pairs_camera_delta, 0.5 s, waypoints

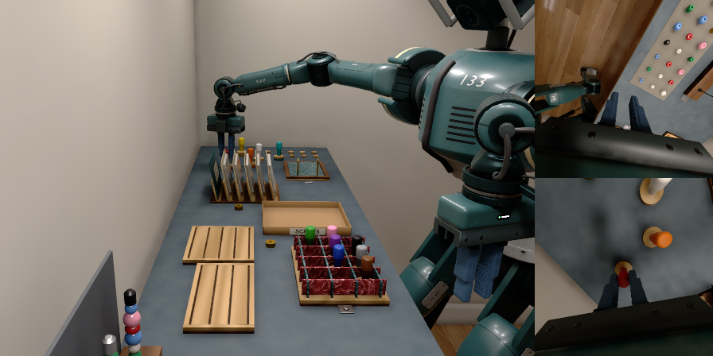R -130 -80 1530, -1 94 33, 95 11 -29, 19. L 256 137 597, -3 95 32, -95 7 -30, 20. Base. Camera 466, 2 -95 -32

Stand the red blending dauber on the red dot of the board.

R: position x=+3 y=-53 z=-25 rotation rx=+0.0 ry=+0.4 rz=+0.1 grip=-6 | base forward=+0 left=+0 turn_left=+0.0
